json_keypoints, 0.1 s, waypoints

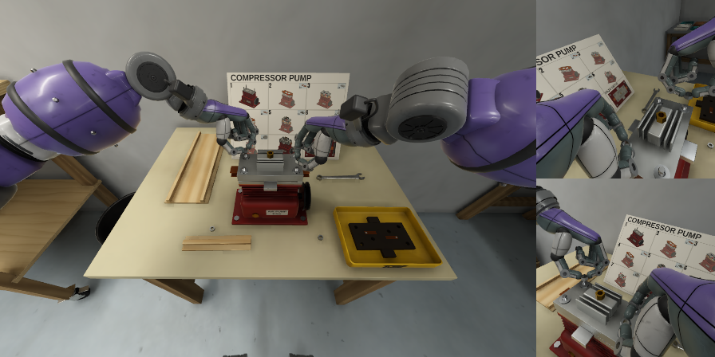R 467 -65 212, -8 42 -90, 98 20 1, 3, tips 17 34 106, 18 58 108, 6 45 63, -10 43 56. L 519 52 199, -28 -32 -90, -75 66 0, 2, tips 18 -34 106, 19 -57 108, 7 -44 65, -10 -42 58. Base. Head 0 48. Camera 181 0 476, 67 0 -74, 0 -100 0
{"right": {"points": [476.6, -114.8, 320.8, 456.1, -66.8, 212.2, 478.2, -62.3, 212.3], "thumb": [17.4, 33.9, 106.1], "index": [18.3, 57.7, 108.2], "middle": [6.4, 45.2, 62.9], "ring": [-10.0, 43.0, 56.1]}, "left": {"points": [552.7, 90.3, 307.1, 510.3, 59.5, 198.6, 526.9, 44.9, 198.5], "thumb": [17.8, -33.6, 106.5], "index": [18.7, -57.2, 108.4], "middle": [6.7, -44.2, 64.9], "ring": [-9.9, -42.4, 57.7]}, "base": [0.0, 0.0, 0.000], "head": [-0.001, 0.837]}

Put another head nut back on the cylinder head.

{"right": {"points": [478.8, -114.4, 307.5, 459.6, -65.6, 199.1, 479.2, -61.9, 199.1], "thumb": [17.4, 34.9, 105.1], "index": [18.3, 54.7, 106.3], "middle": [6.4, 44.7, 64.4], "ring": [-10.0, 42.9, 56.5]}, "left": {"points": [551.2, 90.1, 308.4, 510.8, 59.2, 199.3, 525.8, 45.9, 199.4], "thumb": [17.8, -35.6, 105.4], "index": [19.3, -53.3, 106.3], "middle": [6.6, -44.2, 65.1], "ring": [-9.9, -41.6, 59.3]}, "base": [0.2, 0.0, 0.000], "head": [0.001, 0.833]}
